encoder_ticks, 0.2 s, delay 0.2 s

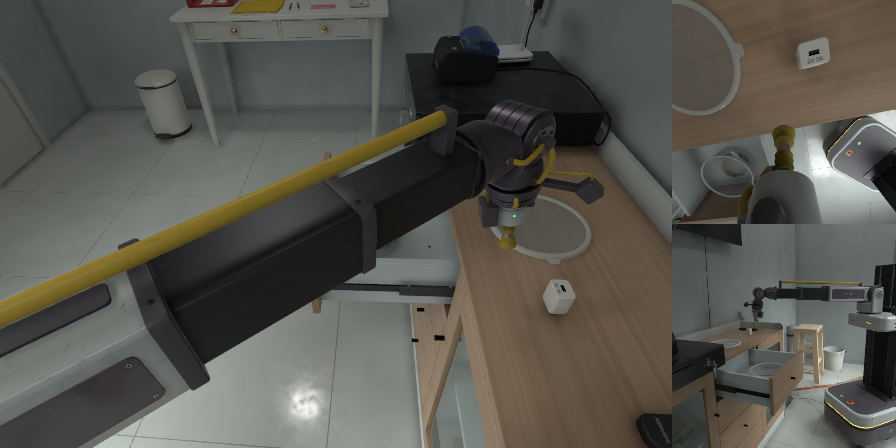R joints 7 92 157 124 -7 -83 38, 832 -121 235, 14 -13 -98, -71 -71 -1, 40. Torso joints 509. Camera 371 -276 668, 47 57 -67, 75 -66 -4
2130,3094,157,124,1973,1104,2483,40,509

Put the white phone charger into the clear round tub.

2209,3099,185,153,2043,1008,2399,40,509
